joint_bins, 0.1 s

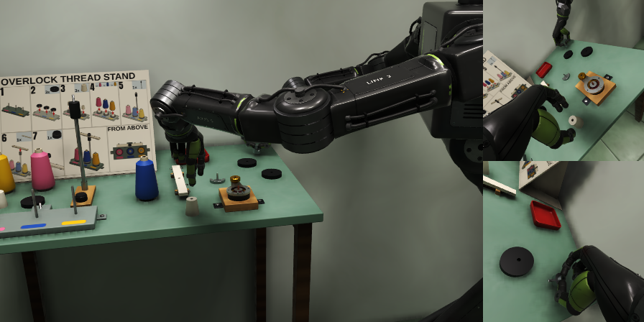R joints 30 60 -46 102 27 -58 59, 518 -360 820, 8 -1 -100, 97 -24 9, 2, tips 18 33 107, 21 54 109, 6 46 63, -10 44 56, -22 42 50. L joints 73 23 -73 55 104 -70 -61, 589 89 904, -1 -1 -100, -9 100 -1, 41, tips 15 -19 124, 24 -75 125, 6 -75 125, -10 -40 66, -22 -39 60. Torso joints 429. Base. Camera 285 1137 1332, 17 -92 -34, -98 -18 -1

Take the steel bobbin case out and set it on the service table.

127 127 128 128 125 128 131 0 128 128 128 128 128 128 128 128 128 128 128 128 128 128 128 128 128 128 128 128 128 128 111 128 128 128 128 128 128 128 128 128 128 128 128 128 128 128 128 128 128 128
